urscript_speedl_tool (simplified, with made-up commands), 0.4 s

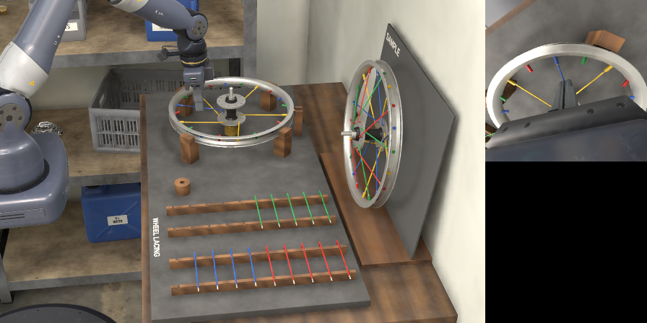R -113 946 1663, 7 100 -1, 4 1 100, 1. Base. Camera 1036, 0 56 83, 100 0 0

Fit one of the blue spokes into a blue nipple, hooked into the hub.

speedl(in_tool([-0.003, 0.001, 0.006, -0.01, 0.07, 0.00]), a=5)
rq_move(254)
set_base([0.000, 0.000, 0.000])
